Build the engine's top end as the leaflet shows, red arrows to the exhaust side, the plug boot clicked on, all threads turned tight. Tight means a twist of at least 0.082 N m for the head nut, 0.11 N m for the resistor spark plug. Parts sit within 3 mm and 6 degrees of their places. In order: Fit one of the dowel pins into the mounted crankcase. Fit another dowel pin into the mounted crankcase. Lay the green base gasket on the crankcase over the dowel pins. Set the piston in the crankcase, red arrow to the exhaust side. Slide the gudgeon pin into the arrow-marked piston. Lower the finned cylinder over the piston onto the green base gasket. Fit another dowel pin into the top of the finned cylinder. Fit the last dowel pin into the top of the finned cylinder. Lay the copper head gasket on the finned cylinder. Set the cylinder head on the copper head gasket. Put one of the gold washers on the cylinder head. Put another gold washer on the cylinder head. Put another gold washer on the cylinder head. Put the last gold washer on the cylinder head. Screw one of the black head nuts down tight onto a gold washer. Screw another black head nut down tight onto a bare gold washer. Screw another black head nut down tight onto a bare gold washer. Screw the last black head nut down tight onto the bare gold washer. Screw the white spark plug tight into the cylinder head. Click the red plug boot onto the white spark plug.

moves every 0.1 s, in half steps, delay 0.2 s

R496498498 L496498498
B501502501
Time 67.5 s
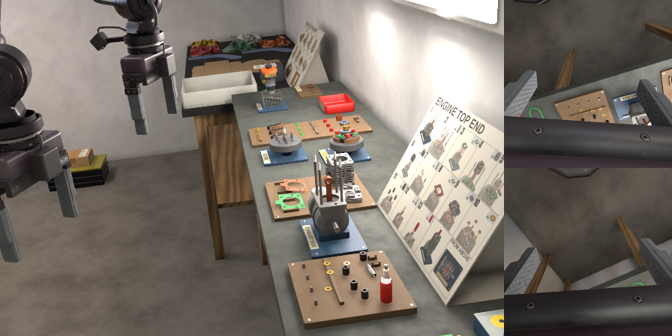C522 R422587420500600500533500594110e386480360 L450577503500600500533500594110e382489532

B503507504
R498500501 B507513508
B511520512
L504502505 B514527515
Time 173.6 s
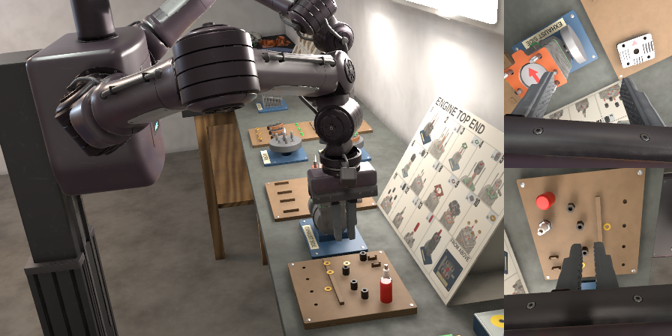C522 R529630475500600500400500492013e485537420 L535611553494600504554500584072e483518598

L522580551496570495500e522568541
L522578551495570496500e518564534
L519580551496568498500e515564529
L517574545496560498500e513564523
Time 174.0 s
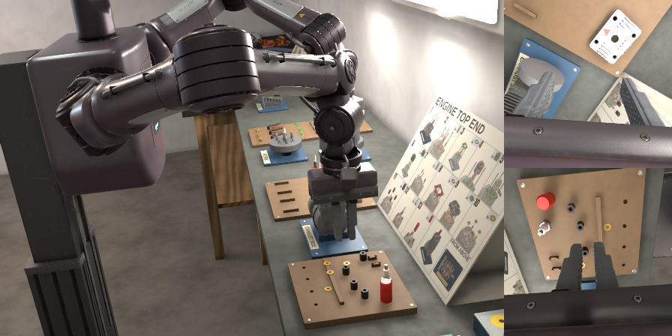C522 R529630475500600500400500492013e484537420 L541628565498600503590500544072e487530606

L515566536496550498500e511560517
L509552521499532498500e508552511
L500540507
L498520501500502500500
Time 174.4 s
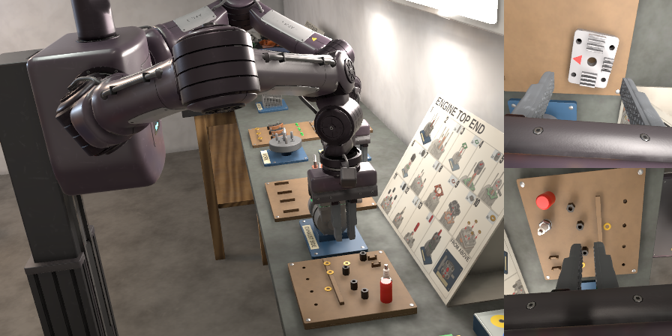C522 R529630475500600500400500492013e484537420 L545645574500600500600500499072e489543613

L497504500
hold
hold
hold
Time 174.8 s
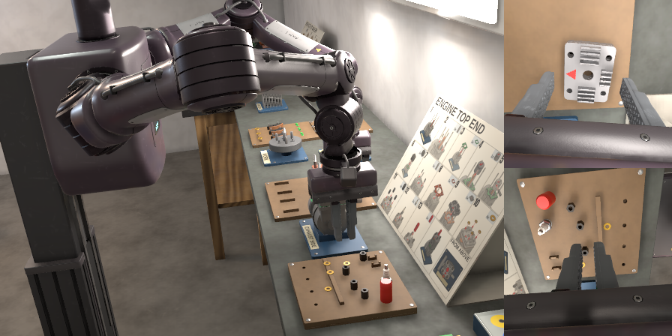C522 R529630475500600500400500492013e484537420 L546651576499600500600501494072e490548613

hold
hold
L499498498
hold
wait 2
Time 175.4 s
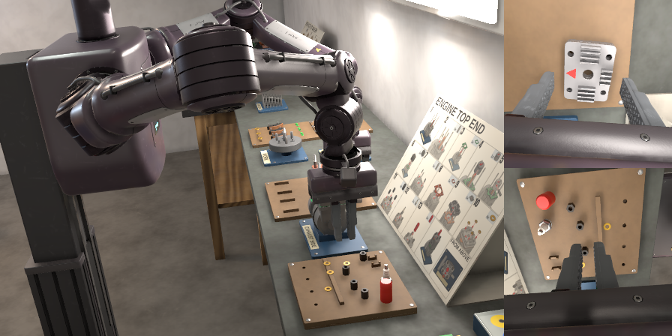C522 R529630475500600500400500492013e484537420 L546651575500600500600500494072e490548613

L496518501
L496536501
L496536501
L498524501
L498512501
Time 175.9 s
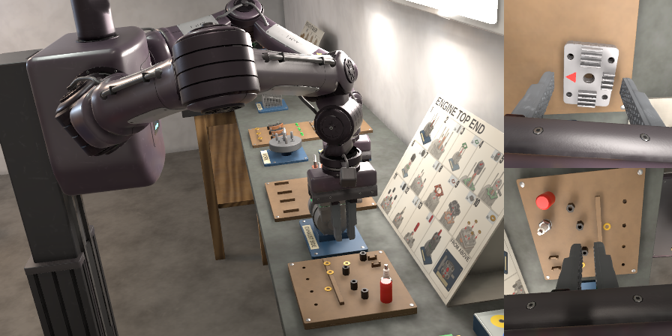C522 R529630475500600500400500492013e484537420 L546655575500600500600500494072e491550613

hold
hold
L497498500499500498460
L497498500499500498460
